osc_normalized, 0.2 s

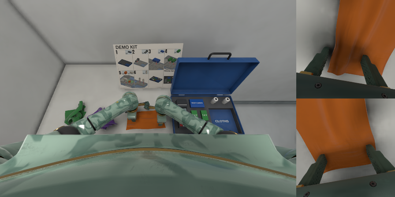R 312 -75 14, 0 -1 -100, 100 0 0, 80. L 330 90 14, 0 1 -100, -100 0 0, 64. Base. Head 0 63. Camera 83 0 734, 45 0 -89, 0 -100 0

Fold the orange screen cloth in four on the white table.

[0.003, -0.004, 0.000, 0.000, 0.000, 0.000, -0.45, 0.000, 0.000, 0.000, -0.002, 0.004, 0.000, -0.16, 0.000, 0.000, 0.000, 0.000, 0.000]
